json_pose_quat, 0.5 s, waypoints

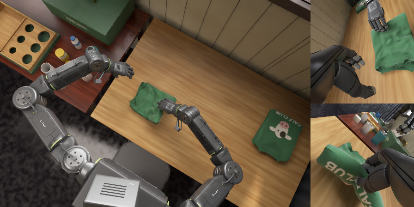R 449 59 82, 0 18 -98, -1 98 18, 2, tips 13 36 102, 18 51 105, 3 50 104, -10 46 102, -23 48 92. L 470 297 192, 0 0 -100, -50 87 0, 49, tips 13 -9 105, 18 -70 105, 3 -70 105, -11 -71 102, -24 -73 92. Base. Camera 268 2 1248, 16 9 -98, 51 -86 0
{"right": {"position": [0.449, 0.059, 0.082], "rotation": [0.000, -0.004, 0.996, 0.091], "gripper": 0.002, "thumb": [0.013, 0.036, 0.102], "index": [0.018, 0.051, 0.105], "middle": [0.003, 0.050, 0.104], "ring": [-0.010, 0.046, 0.102], "little": [-0.023, 0.048, 0.092]}, "left": {"position": [0.470, 0.297, 0.192], "rotation": [0.000, -0.257, 0.966, 0.001], "gripper": 0.049, "thumb": [0.013, -0.009, 0.105], "index": [0.018, -0.070, 0.105], "middle": [0.003, -0.070, 0.105], "ring": [-0.011, -0.071, 0.102], "little": [-0.024, -0.073, 0.092]}, "base": [0.000, 0.000, 0.000]}

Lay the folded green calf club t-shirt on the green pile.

{"right": {"position": [0.449, 0.073, 0.135], "rotation": [0.000, -0.004, 0.998, 0.065], "gripper": 0.000, "thumb": [0.015, 0.050, 0.096], "index": [0.017, 0.040, 0.101], "middle": [0.004, 0.046, 0.103]}, "left": {"rotation": [0.000, -0.255, 0.967, 0.001], "middle": [0.003, -0.069, 0.105], "ring": [-0.011, -0.069, 0.102]}, "base": [0.000, 0.000, 0.001]}
